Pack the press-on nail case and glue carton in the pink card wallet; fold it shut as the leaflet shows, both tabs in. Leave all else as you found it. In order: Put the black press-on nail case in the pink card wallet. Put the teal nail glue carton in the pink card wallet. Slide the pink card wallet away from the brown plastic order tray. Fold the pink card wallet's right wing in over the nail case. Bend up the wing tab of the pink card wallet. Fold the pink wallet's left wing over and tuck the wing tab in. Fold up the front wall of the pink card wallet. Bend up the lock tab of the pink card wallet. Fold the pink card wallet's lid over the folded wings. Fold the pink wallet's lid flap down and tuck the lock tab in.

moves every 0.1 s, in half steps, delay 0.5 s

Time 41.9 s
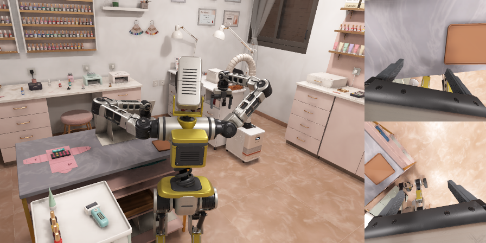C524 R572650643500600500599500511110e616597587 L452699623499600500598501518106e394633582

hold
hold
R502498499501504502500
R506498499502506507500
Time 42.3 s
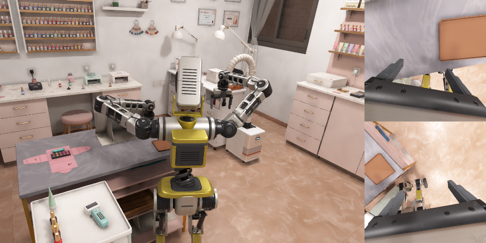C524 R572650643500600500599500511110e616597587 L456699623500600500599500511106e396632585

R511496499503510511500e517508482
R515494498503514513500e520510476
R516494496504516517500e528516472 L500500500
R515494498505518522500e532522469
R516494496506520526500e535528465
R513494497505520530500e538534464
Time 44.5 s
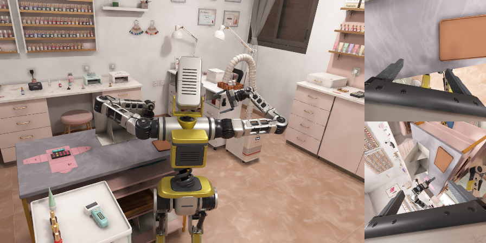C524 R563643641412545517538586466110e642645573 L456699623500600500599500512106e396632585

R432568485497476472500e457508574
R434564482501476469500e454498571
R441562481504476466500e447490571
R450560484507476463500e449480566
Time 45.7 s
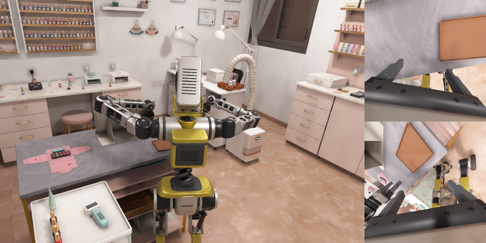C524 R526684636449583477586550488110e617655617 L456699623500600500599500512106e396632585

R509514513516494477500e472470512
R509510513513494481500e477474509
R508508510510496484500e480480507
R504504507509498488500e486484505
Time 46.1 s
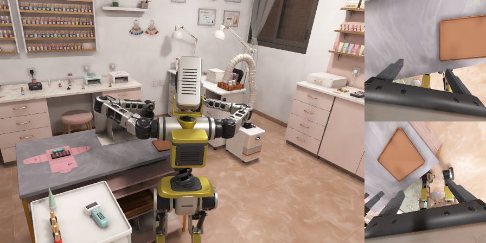C524 R525692636476596485597525503110e607647624 L456699623500600500599500512106e396632585

R503502505506498493500
hold
R502500500
hold
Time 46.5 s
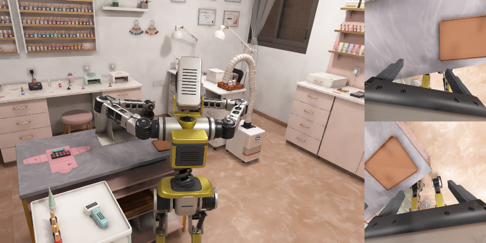C524 R527696639494600495599506510110e600640627 L456699623500600500599500512106e396632585

hold
hold
B500500498
B500500494
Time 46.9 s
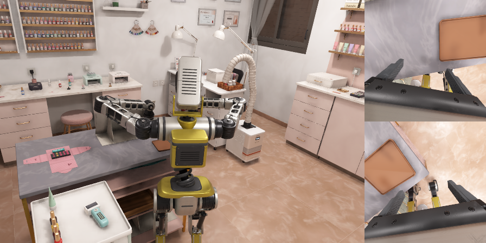C524 R527696640500600500599500512110e598638628 L456699623500600500599500512106e396632585

B500500487
B500500480
L502500500 B500500473
B500500467
B500500460
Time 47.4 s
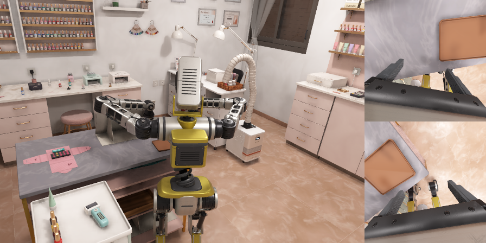C524 R528696640500600500599500512110e599638628 L457699623500600500599500511106e396632586

B500500455
R502500500 B500500449
B500500444
L502500500 B500500439
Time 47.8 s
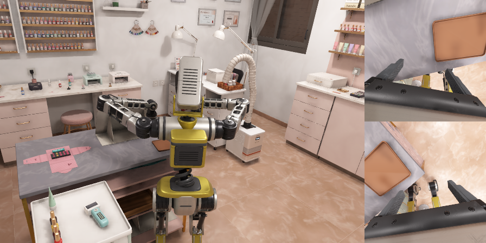C524 R533696639500600500600500506110e603638623 L461699626500600500600500506106e399632592

B500500435
R500500498 B500500431
B500500427
R500500500500502500500 B500500424
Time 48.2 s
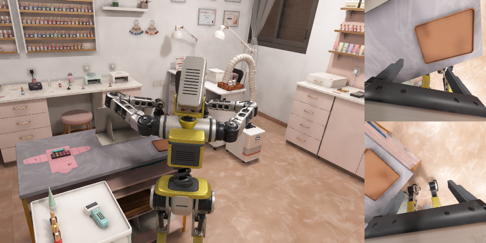C524 R546696636500600500600500493110e614638610 L473699633500600500600500492106e407632608

B500500421
B500500419
B500500417
B500500416
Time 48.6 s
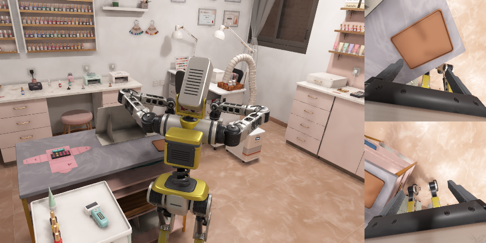C524 R564696628500600500596500473110e625638589 L492699639500600500596500473106e422632628

B500500416
B500500416
B500500416
B500500417
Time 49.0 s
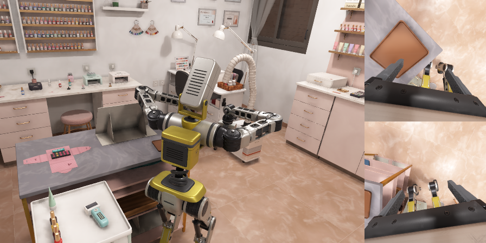C524 R583696614500600500587500450110e633638562 L516699642500600500587500451106e445632648

B500500419
B500500422
B500500424
B500500427
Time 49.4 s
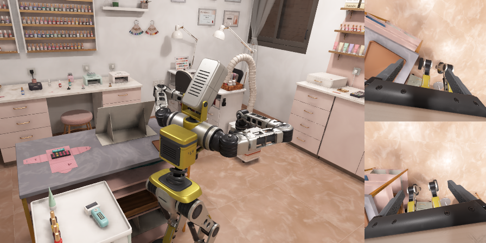C524 R599696594500600500571500430110e635638531 L541699638500600500572500430106e474632662

B500500431
B500500435
B500500439
B500500444
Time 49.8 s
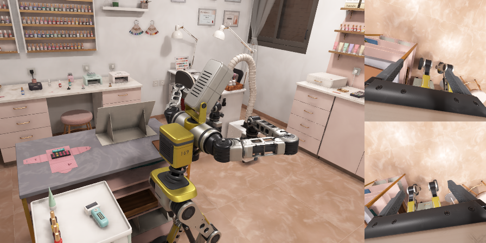C524 R610696571500600500552500414110e628638502 L564699629500600500552500415106e505632668

B500500449
B500500455
L500500502 B500500461
B500500467
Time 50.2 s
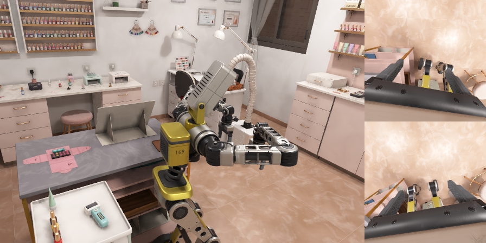C524 R614696551500600500532500405110e617638479 L582699616500600500533500406106e532632667

B500500473
R500500502 B500500480
B500500487
L500500502 B500500493
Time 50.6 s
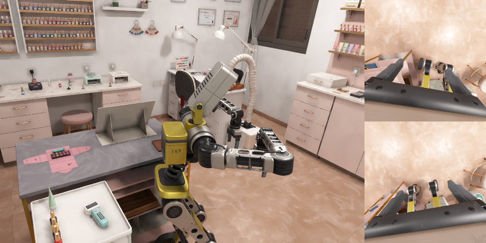C524 R614696535500600500517500401110e606638463 L593699605500600500518500402106e552632663

R500500500500498500500 B501500499
B504500506
B509500512
B514500517
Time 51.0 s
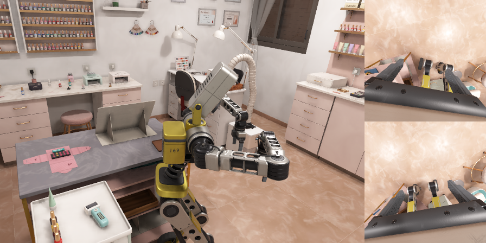C524 R613696527500600500509500400110e599638456 L598699598500600500509500400106e562632660

R502502500 B518500522
B522501527
R500500502 B526501532
B530501538
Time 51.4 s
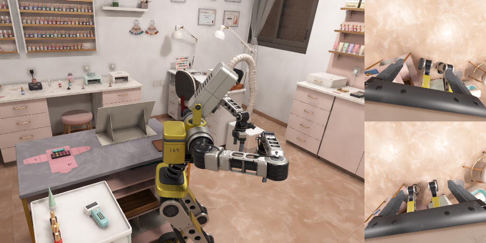C524 R613696526500600500509500400110e599638456 L598699598500600500509500400106e563632660

B534501543
B538502548
R501500502 L500500502 B542502552
B545502556
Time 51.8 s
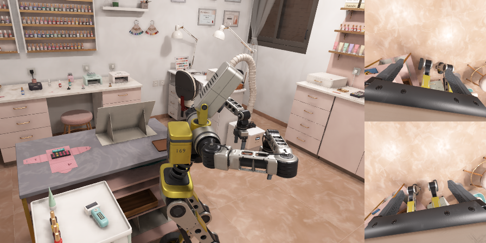C524 R622696533500600500516500401110e612638462 L602699604500600500515500401106e562632663

B548503560
B551503564
B554503568
B557504571
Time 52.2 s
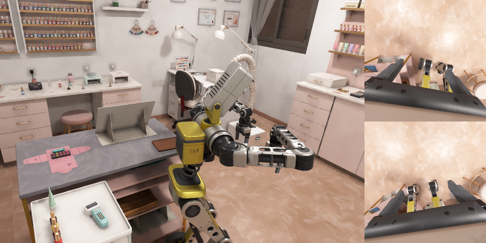C524 R636696549500600500528500404110e636638478 L608699617500600500528500404106e561632670

B560504574
L498502501 B561504577
B563505579
B564505581
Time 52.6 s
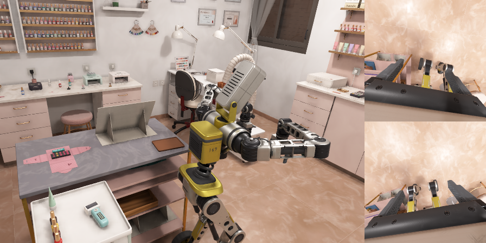C524 R653696575500600500545500411110e666638504 L613699636500600500545500410106e557632680

L500500502500498502500 B566505583
L500500500 B567505584
L500500500500500500500 B568505585
B568505585
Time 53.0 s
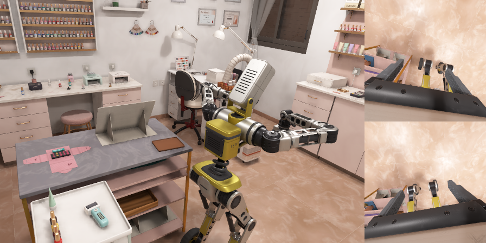C524 R668696610499600500564500423110e696638544 L615699660500600500563500423106e550632691

B568506585
B567506585
B567505585
B567505584
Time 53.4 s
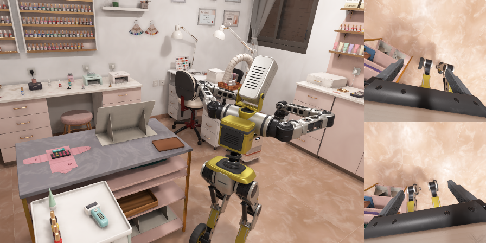C524 R674696652499600500581500441110e718638595 L610699687500600500581500442106e540632701

B566505583
B564505581
R498500500 B563504579
B561504577
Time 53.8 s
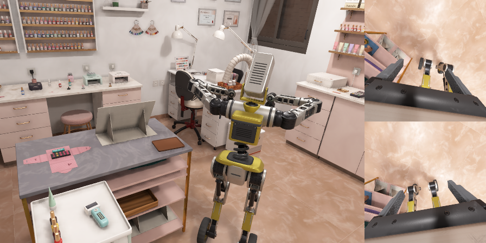C524 R670696696499600500593500464110e727638652 L599699713500600500593500464106e527632708

B559504574
B557504571
L500500500 B554503568
B551503564
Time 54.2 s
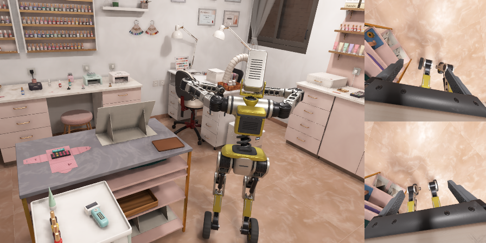C524 R654696735500600500599500489110e720638708 L581699735500600500599500489106e514632712

B548503560
B545502556
B541502552
B538502548
